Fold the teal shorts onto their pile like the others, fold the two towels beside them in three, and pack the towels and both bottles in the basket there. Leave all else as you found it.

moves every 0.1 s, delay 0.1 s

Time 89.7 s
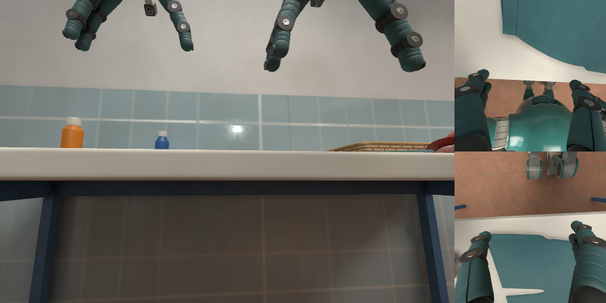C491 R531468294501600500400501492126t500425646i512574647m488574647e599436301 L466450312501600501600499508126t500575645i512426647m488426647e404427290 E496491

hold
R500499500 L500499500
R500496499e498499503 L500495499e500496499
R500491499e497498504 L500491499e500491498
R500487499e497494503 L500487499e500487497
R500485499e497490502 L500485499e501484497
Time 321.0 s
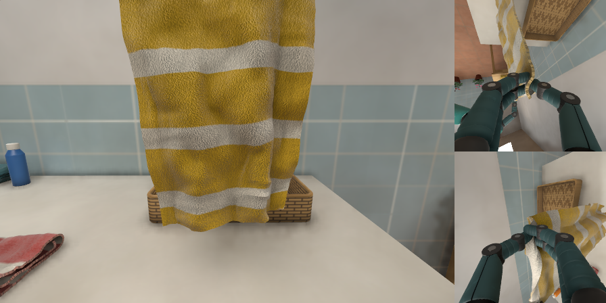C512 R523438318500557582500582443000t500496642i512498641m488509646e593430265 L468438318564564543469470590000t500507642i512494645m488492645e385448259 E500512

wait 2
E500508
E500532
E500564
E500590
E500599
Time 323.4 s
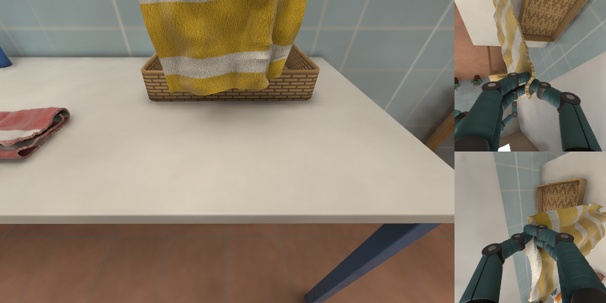C542 R523431335499560580500580440000t500496642i512498641m488509646e591422272 L468431335563564543468470590000t500507642i512494645m488492645e390439267 E500542

R501508521499500500500 L501508521
R501508521499500500500 L501507521
R501507520499500500500 L501507521
R501507520499500500500 L501507520501501500500
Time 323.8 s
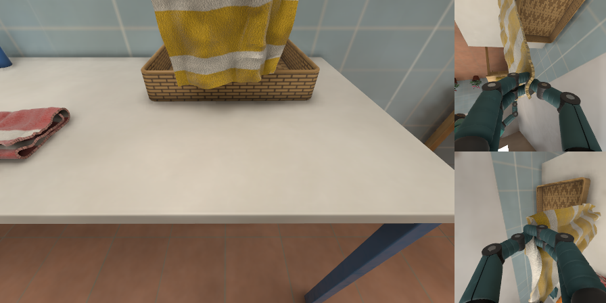C542 R523435345499562578500578438000t500496642i512498641m488509646e589425275 L469435345563564543468471590000t500507642i512494645m488492645e396441272 E500542

R501508520499500500500 L501507520
R501508521499500500500 L501507521
R501507520499499500500 L501507521
R501506516499500500500 L501506516
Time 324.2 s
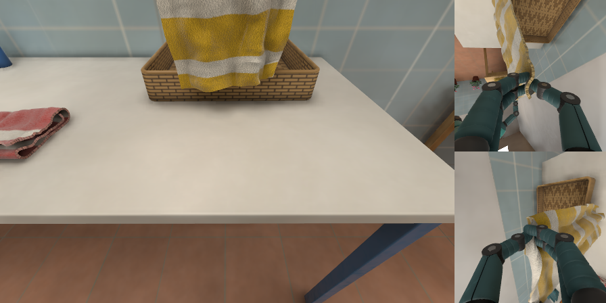C542 R523438354499564577501577436000t500496642i512498641m488509646e586428278 L469438354564564543469470590000t500507642i512494645m488492645e401442276 E500542

R501504511499500500500 L501504511
R500502505 L500501506
hold
hold
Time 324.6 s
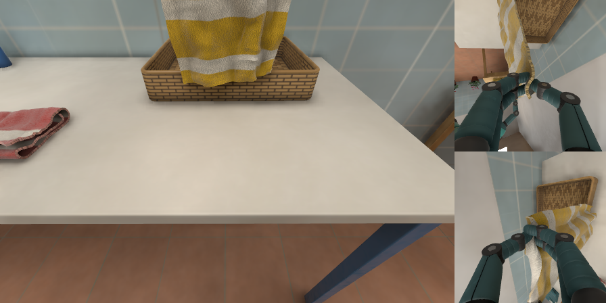C542 R524439357499564576501576436000t500496642i512498641m488509646e584429279 L469439357564564543469470590000t500507642i512494645m488492645e403442277 E500542

hold
hold
hold
hold
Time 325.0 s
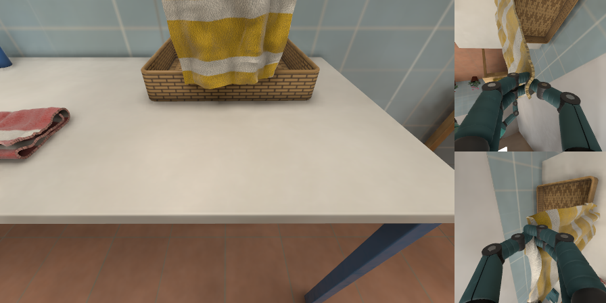C542 R524439357499564577501577436000t500496642i512498641m488509646e585429279 L469439357564564543469470590000t500507642i512494645m488492645e403442277 E500542

hold
hold
R500504500 L500505499
R499510499499500500500 L499511498
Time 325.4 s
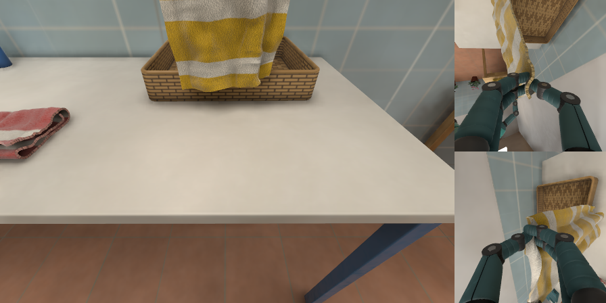C542 R524440357499564577501577436000t500496642i512498641m488509646e585429279 L469440357564564543469470590000t500507642i512494645m488492645e403442277 E500542

R499516497 L499516497499500500500
R499519495498500500500 L500519495499501500500
R500520494497500500500 L500520493499501500500
R500519492497500500500 L499519492498501500500
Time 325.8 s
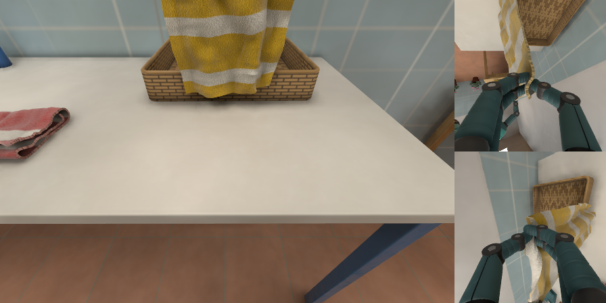C542 R523447356499566575501575434000t500496642i512498641m488509646e586431279 L469447355564564542470471591000t500507642i512494645m488492645e400446276 E500542

R500517489497500500500e506502498 L500517489498502501500
R500516487496500500500 L500516487498502501500
R500514485496500500500 L499515484498502501500
R500515483495500500500 L500516483498502501500
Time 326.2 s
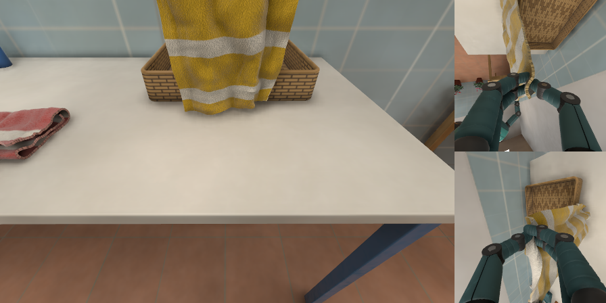C542 R523455350499570571501571430000t500496642i512498641m488509646e589433279 L469455349564566538472473592000t500507642i512494645m488492645e394451273 E500542

R500514483495500500500 L500515483498502500500
R500515483496500500500 L500514483498502500500
R500515484495500501500 L499515484498502501500
R500514484495500501500 L499515484497502501500
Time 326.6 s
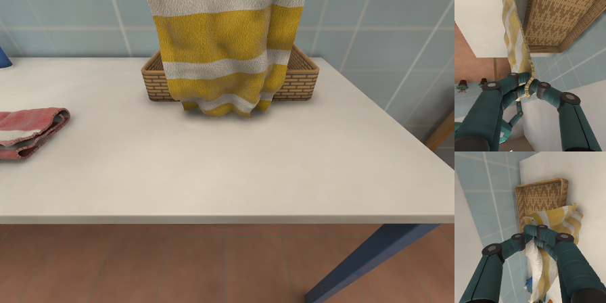C542 R524462342499575566501566425000t500496642i512498641m488509646e592435278 L469462342565568535475475594000t500506642i512494645m488492645e389454270 E500542

R500514484495500500500 L500515484497502500500
R500515485494500500500 L500515484498502500500
R500515485494500500500 L500515484498502500500
R500514484494500500500 L499515485498502500500
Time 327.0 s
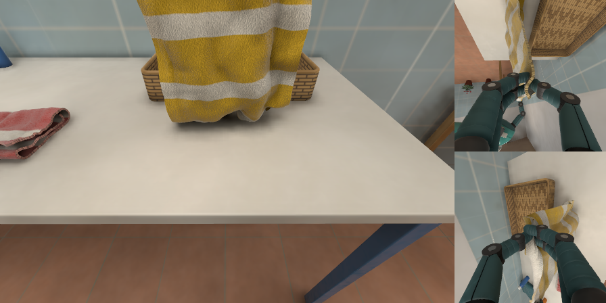C542 R524467336499579561501561421000t500496642i512498641m488509646e593437278 L469468335565569531477478595000t500506642i512494645m488492645e386456267 E500542

R500514484494500500500 L499514484498502501500
R500515485495500500500 L500514484498502501500
R500515485495500500500 L500515484498502500500
R500514484494500500500 L500515484497502500500
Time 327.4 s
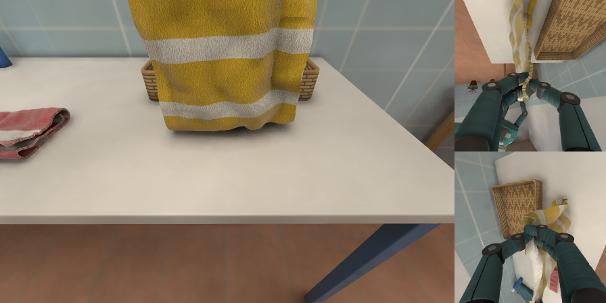C542 R524475328499584554501554416000t500496642i512498641m488509646e595439278 L469475327566570527481481596000t500506642i512494645m488492645e381460263 E500542

R500514484494500500500 L499514484497502500500
R499515484494500500500 L499514484498502500500m500517492
R500515485495500500500 L500515484498502501500
R500514484495500500500 L500515485498502501500
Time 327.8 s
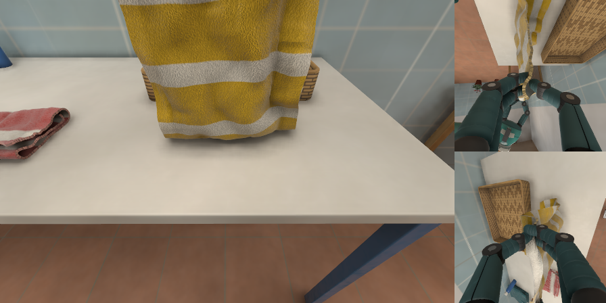C542 R524481321499589547501547411000t500496642i512498641m488509646e596441278 L469481320566571523483484597000t500506642i512494645m488492645e378462260 E500542

R500514485494500500500 L500515485498502500500
R500515485494500500500m500480491 L499515484498502500500
R499515485495500500500e502502500 L499515484498502501500
R500515485495500500500 L500515485498502501500
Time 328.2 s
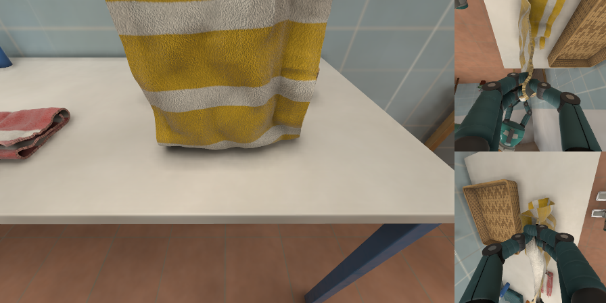C542 R524488314500592539501539408000t500496642i512498641m488509646e597443278 L469488313566572519486487598000t500506642i512494645m488492645e376464256 E500542

R500515484494500500500 L500515485
R500515484494500500500 L500515485498501501500
R500515485495500500500 L500515484498502501500
R500515485495500500500 L500515484498502501500
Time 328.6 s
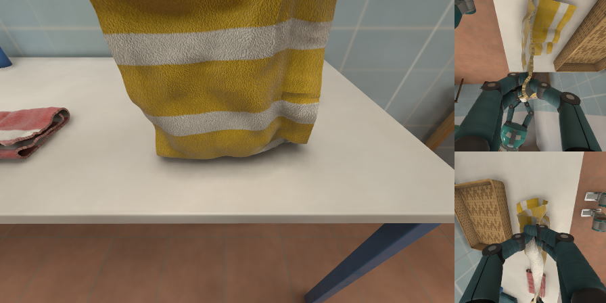C542 R524494307500595532501532405000t500496642i512498641m488509646e597445278 L469494307566574516489489599000t500506642i512494645m488492645e373466253 E500542

R500515485494500500500 L499515485498502501500
R500515485494500500500 L499515485
R500515485495500500500 L500515485498501500500
R500515485495500500500 L500516484498502501500
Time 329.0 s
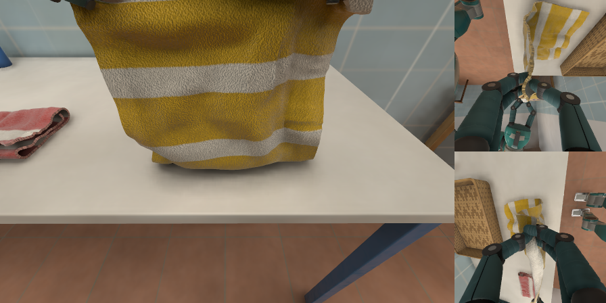C542 R524500301500597525501525403000t500496642i512498641m488509646e598448279 L469500301565574513490491599000t500506642i512494645m488492645e372467251 E500542

R500515485495500501500 L500515484498502501500
R500515485495500501500 L500515484
R500515484495500500500m500480490 L500515485498501500500
R500515484495500500500 L499515485498502500500
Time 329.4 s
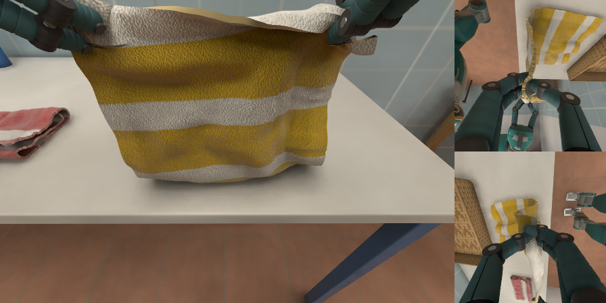C542 R524507293500599517501517401000t500496642i512498641m488509646e598452279 L470508293565575509493494600000t500506642i512494645m488492645e370469247 E500542

R500515484495500500500 L499515484498502501500
R500515484496500500500 L500515484
R500515485496500500500 L500514484498501501500
R500515485496500500500 L500514484t500482490
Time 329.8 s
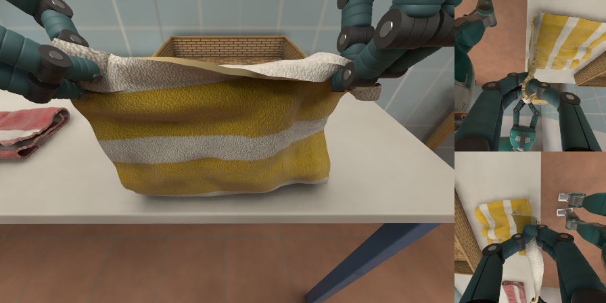C542 R524514286500599510501510401000t500496642i512498641m488509646e599456279 L470514286565576506495496600000t500506642i512494645m488492645e368470244 E500542

R500515484495500500500 L500515484498502500500
R500514484495500500500 L499515484
R500515484496500500500 L499515484498502501500
R500514485496500500500 L500514485
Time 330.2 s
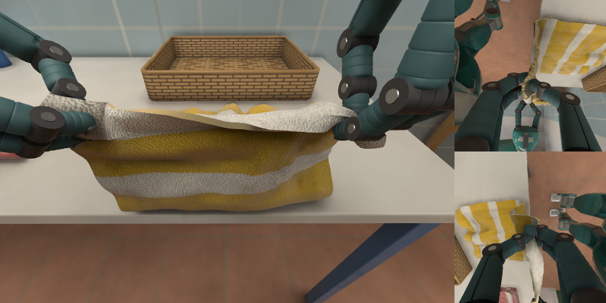C542 R524520279500600504501504400000t500496642i512498641m488509646e599461280 L470521279564577502498499600000t500506642i512494645m488491645e367472242 E500542

R500511487497500500500 L500511487499501500500
R500508491498500500500 L500508491499501500500
R500504496 L500504495
R500502499499500500500
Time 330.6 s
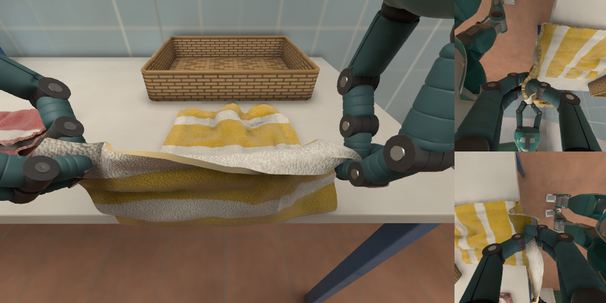C542 R524524275500600501501501400000t500496642i512498641m488509646e598463280 L470524274564577501499500600000t500506642i512494645m488491645e367474240 E500542

R500500500
hold
hold
hold
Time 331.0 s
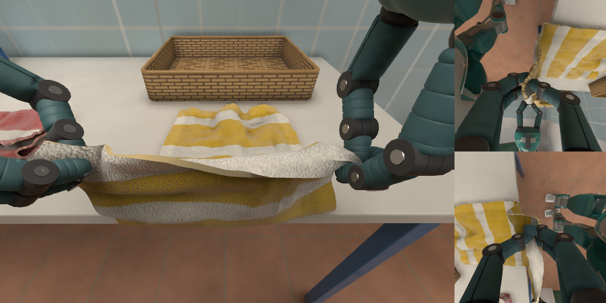C542 R524524275500600500501500400000t500496642i512498641m488509646e598463280 L470524274564577501499500600000t500506642i512494645m488491645e367474240 E500542

R500502503 L500502503
R500504507 L500505507
R500507511499500500500 L500507510499500501500
R501509513498500500500 L500508513499501501500
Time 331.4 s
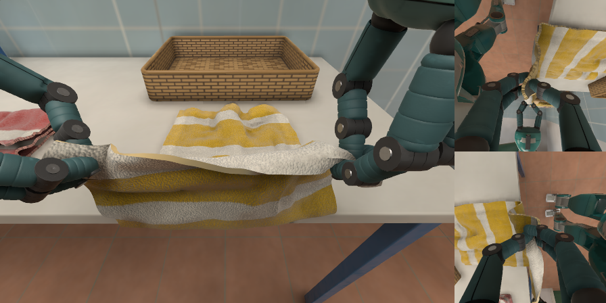C542 R524526278500600499501499400000t500496642i512498641m488509646e598464280 L470526277564577500499501600000t500506642i512494645m488491645e367476242 E500542

R501510514498500500500 L501509514
R500509514498500500500 L500510513499501501500
R500509514498500500500 L500510513
R501510513 L500509514
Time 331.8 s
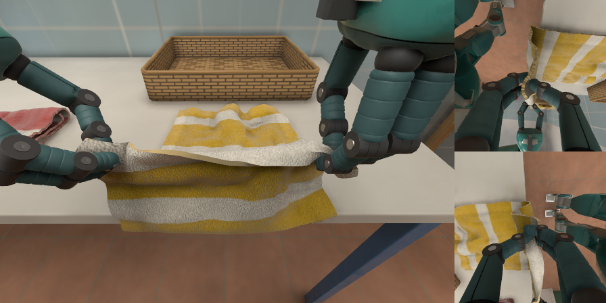C542 R524529283500600496501496400000t500496642i512498641m488509646e598466280 L470530282563578498500502600000t500506642i512494645m488491645e369479244 E500542

R501511513498500500500 L500510514499501501500e506504508
R500510513 L501510513
R500510513498500500500 L501511513499501500500
R500512513497500500500 L500512512498501500500
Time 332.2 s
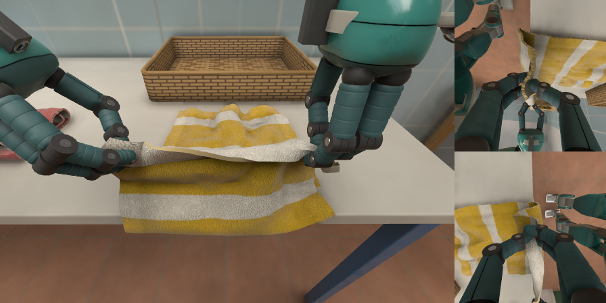C542 R524535289500600493501493400000t500496642i512498641m488509646e597470280 L470535289563578496502504600000t500506642i512493645m488491645e373483249 E500542

R501511513 L500511512498501501500
R501511513498500500500 L500511513499501501500
R500511512498500500500 L501511513499501501500
R500511512498500500500 L500511512499501501500
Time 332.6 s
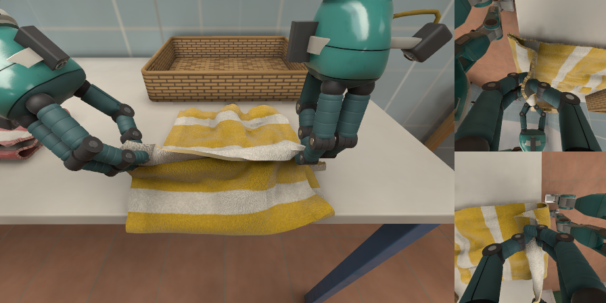C542 R524539294500599489501489401000t500496642i512498641m488509646e595472280 L470540293562578493503506600000t500506642i512493645m488491645e376485251 E500542

R500511513498500500500 L500511512499502501500
R500512513498500500500 L500512512
R500512512 L500512512499501501500
R501511512499500500500 L500511512
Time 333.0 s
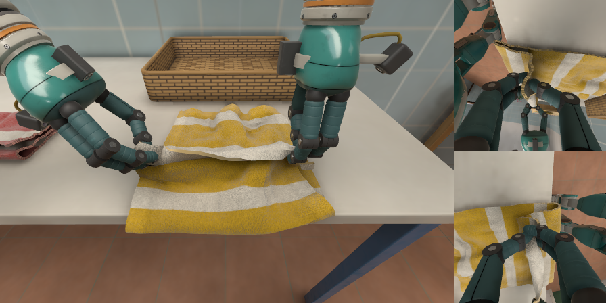C542 R524545300500599486501486401000t500496642i512498641m488509646e592476281 L470546299561579490505508599000t500506642i512493645m488491645e380489256 E500542

R501511513 L501510512499501501500
R500511513499500500500e493502503 L500511512
R500511512499500500500 L500511512499500502500
R500510512 L500511512499500502500
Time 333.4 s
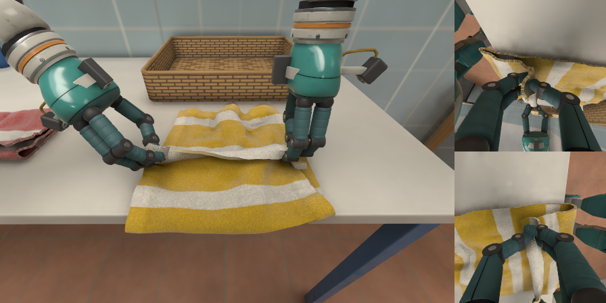C542 R524550306500599484501484401000t500496642i512498641m488509646e589477283 L470550304559580488506510599000t500506642i512493645m488491645e384492259 E500542

R501509510499500500500 L500508510
R501507507 L500506506500501501500
R500503503 L500503503
R500501501
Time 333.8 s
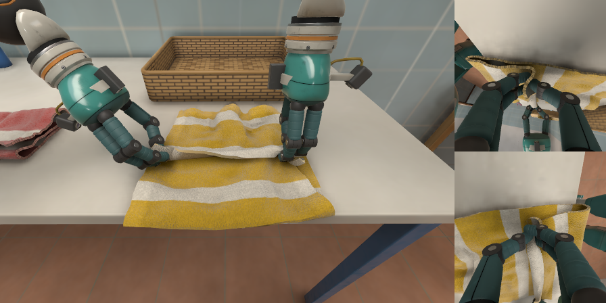C542 R524553309500599483501483401000t500496642i512498641m488509646e587479283 L470553307558580487507511599000t500506642i512494645m488491645e387493261 E500542

hold
hold
R500497498 L500497498
R500493496 L500493496500499499500
R500489494501500500500 L500489494
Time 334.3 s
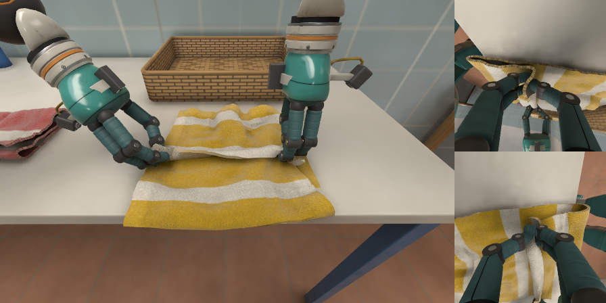C542 R524552308500599483501483401000t500496642i512498641m488509646e587479283 L470552307558580487507511599000t500506642i512494645m488491645e387493261 E500542

R500487491 L499488491500500499500
R500487490501500500500 L500488490501500498500
R501488489501500500500 L500489489501499498500
R500490488501500500500 L500490488
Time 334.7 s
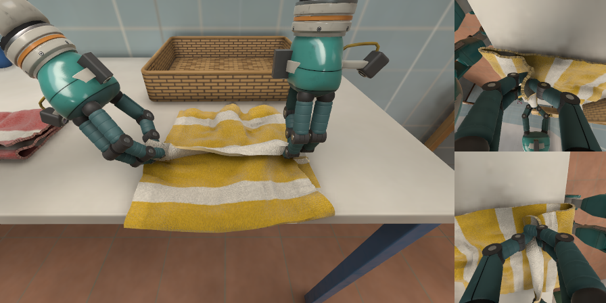C542 R524547305500599485501485401000t500496642i512498641m488509646e590476282 L470547303560579489506509599000t500506642i512494645m488491645e383491259 E500542

R500491488501500500500 L500491488500499499500
R501492486501500500500 L500492486501499499500
R501493484501500501500 L500493484
R501494484502500501500 L500494484501499499500
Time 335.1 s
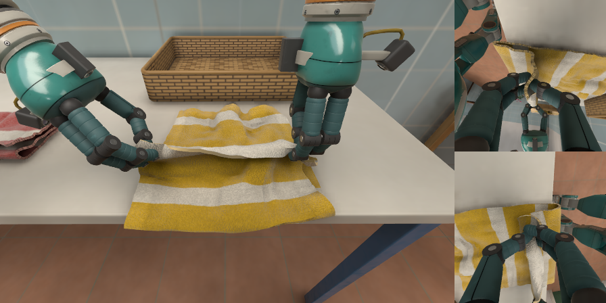C542 R525542298500599487501487401000t500496642i512498641m488509646e594474281 L470543296561578491505508600000t500506642i512494645m488491645e379488254 E500542

R501495485 L500495485501499500500
R501499491 L500499491
R501503498498500500500 L500503498499501501500
R501510504497500500500 L500509504497502501500
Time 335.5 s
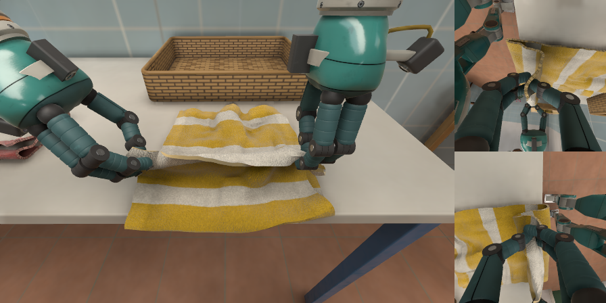C542 R525542294500599488501488401000t500496642i512498641m488509646e596474280 L470542292561579492504507600000t500506642i512494645m488491645e377487252 E500542

R501514508496500499500 L500514509497502501500
R501516510496500499500 L501516510497502501500
R500515510497500500500 L500514510497502501500
R500514510497500500500 L500513511498502501500
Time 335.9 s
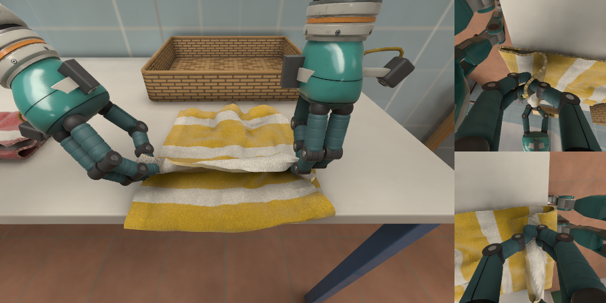C542 R525547297500598483501483402000t500496642i512498641m488509646e594476281 L471548295560579487507512599000t500506642i512494645m488491645e380490255 E500542

R501512510498500500500 L500512510499502501500
R501509509498500500500 L500510508499501501500
R500506506 L500506506499501501500
R500503503 L500503503
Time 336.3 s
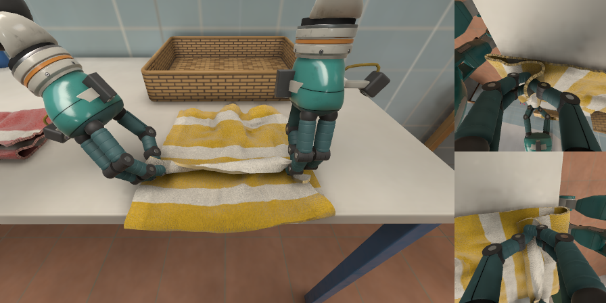C542 R525552301500598479501479402000t500496642i512498641m488509646e590480282 L470553300559579483509514599000t500506642i512494645m488491645e385493258 E500542

L500501501
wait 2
Rt500515491i500495497m500482491 Lt500484492i500514494m500516493
Rt500506497i500502501m500490495 Lt500493497i500506498m500509497
Rt500495502i500511504m500499499 Lt500503502i500498501m500501500
Rt500491503i500513505m500503500 Lt500506503i500495502m500497501
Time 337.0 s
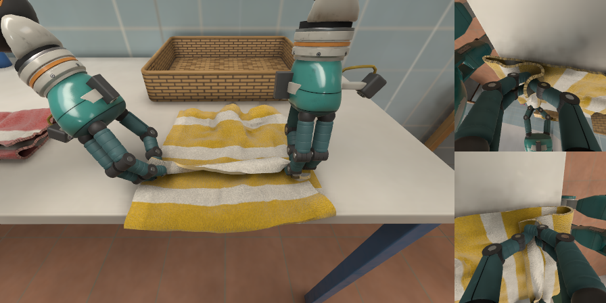C542 R525552302500598479501479402000t500496642i512500642m488509646e590480282 L470553300558579483509514599000t500507643i512493646m488491646e385494259 E500542

Rt500490504 Lt500507503i500495502
Rt500491503m500502500 Lt500506502i500496501m500497501
Rt500493501i500506501m500505500 Lt500506500i500495500m500495500
Rt500496500m500504500 Lt500504500
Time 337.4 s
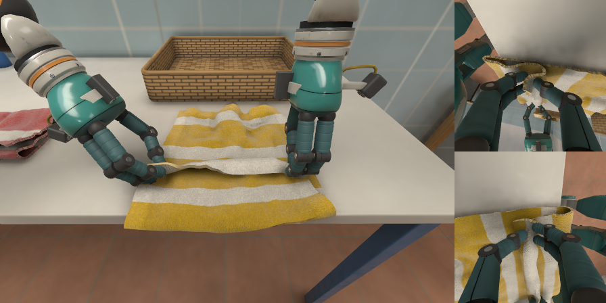C542 R525552302500598479501479402008t500486646i512511646m488512646e590480282 L470553300558579483509514599008t500514646i512488647m488488647e385493259 E500542

Lt500502500
hold
Rt500496500i500505500m500504500 Lt500504500i500496500m500496500
Li500496500m500496500
Rt500497500
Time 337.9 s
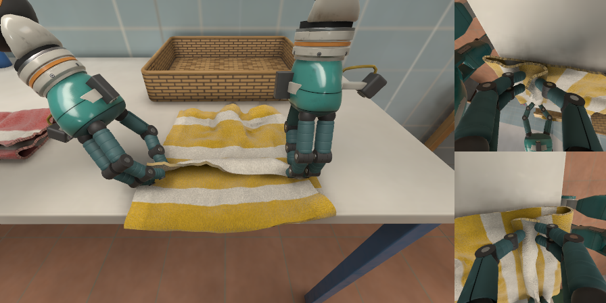C542 R525552302500598479501479402016t500483645i512516647m488516646e590480282 L470553300558579483509514599016t500517646i512484647m488484646e385493259 E500542

hold
Rt500496500i500504500m500504500 Lt500504500i500496500m500496500
R500501500 Li500496500m500496500
hold
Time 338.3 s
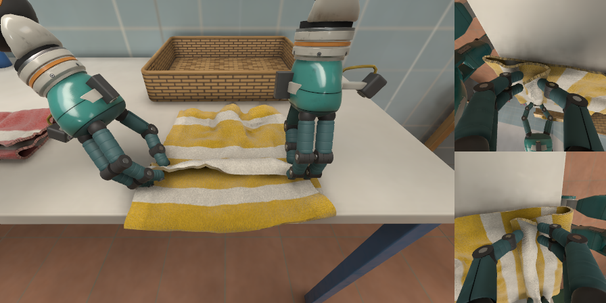C542 R525552302500598479501479402023t500479645i512520647m488519646e590480282 L470553300558579483509514599023t500521646i512481647m488480647e385493259 E500542

Rm500502500
Rt500495500i500504500m500505500 Lt500504500i500496500m500496500
Rt500494500m500504500
Rt500494500
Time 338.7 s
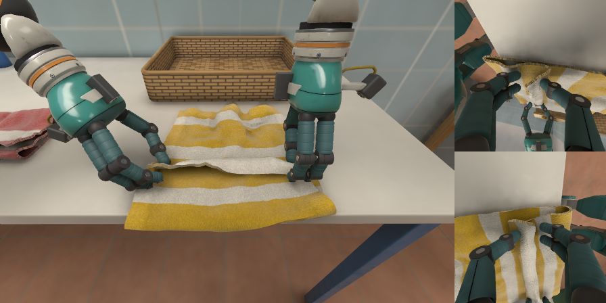C542 R525553302500598479501479402034t500474645i512525647m488525646e590480282 L470553300558579483509514599034t500526646i512475647m488475647e385493259 E500542

Rt500495500
Rt500493500i500504500m500504500 Lt500504500i500495500m500496500
Rt500493500i500504500 Li500496500m500496500
hold
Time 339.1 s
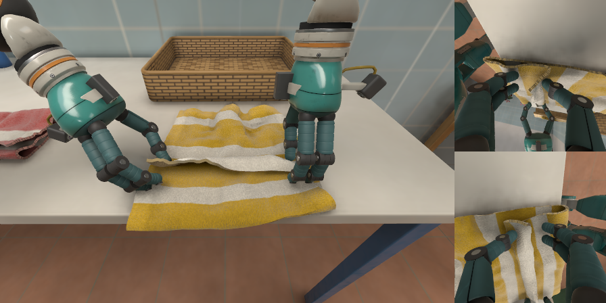C542 R525553302500598479501479402043t500468645i512528647m488528647e590480282 L470553300558579483509514599041t500530646i512471647m488472647e385493259 E500542

hold
Rt500498501
R500500500t500499501
Rt500500501
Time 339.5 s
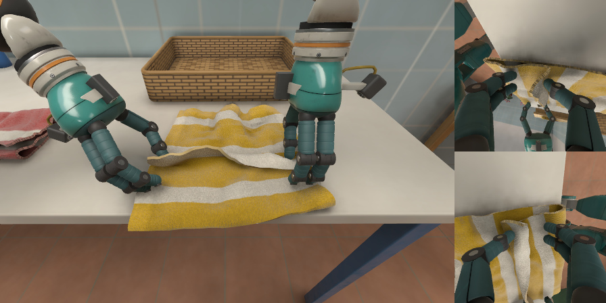C542 R525552302500598479501479402047t500466645i512530647m488530647e590480282 L470553300558579483509514599043t500531646i512470647m488470647e385493259 E500542

hold
Rt500501500
Rt500501500
Rt500501500
R500499500501500500500i500501500m500501500 L500500501
R499496501502500500500 L500499502
R499495503503500500500t500499500i500502500m500502500 L500499503
R499494504505500500500 L500499503
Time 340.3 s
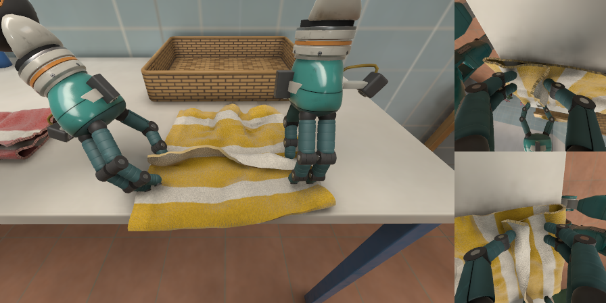C542 R525552302500598481501481402046t500467646i512530647m488530647e591480281 L470553300558579483509514599043t500531646i512470647m488470647e385493259 E500542

R499496507506500500500i500502500m500502500 L500500503
R499499510506500500500e500494502 L500500503
R499501510505500500500t500499500i500502500m500502500
R500502507504500500500 L500500501500499500500
